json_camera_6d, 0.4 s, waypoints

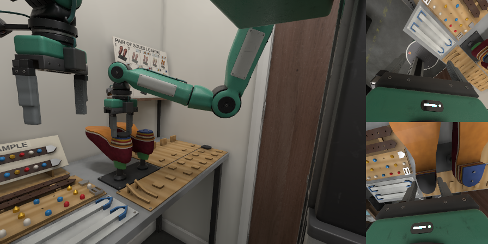R -224 37 657, -5 98 17, 55 -12 83, 55. L -229 -19 337, -4 98 18, 7 -17 98, 110. Base. Camera 353, 5 -98 -18
{"right": {"position": [-0.224, 0.037, 0.657], "rotation": [-0.835, -0.138, 0.532, 0.547, -0.116, 0.829], "gripper": 0.055}, "left": {"position": [-0.229, -0.019, 0.337], "rotation": [-0.997, -0.054, 0.061, 0.070, -0.174, 0.982], "gripper": 0.110}, "base": [0.000, 0.000, 0.000]}

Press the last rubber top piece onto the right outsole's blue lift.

{"right": {"position": [-0.223, 0.031, 0.657], "rotation": [-0.835, -0.138, 0.533, 0.548, -0.119, 0.828], "gripper": 0.055}, "left": {"position": [-0.230, -0.018, 0.338], "rotation": [-0.997, -0.055, 0.061, 0.070, -0.174, 0.982], "gripper": 0.110}, "base": [0.000, 0.000, 0.000]}
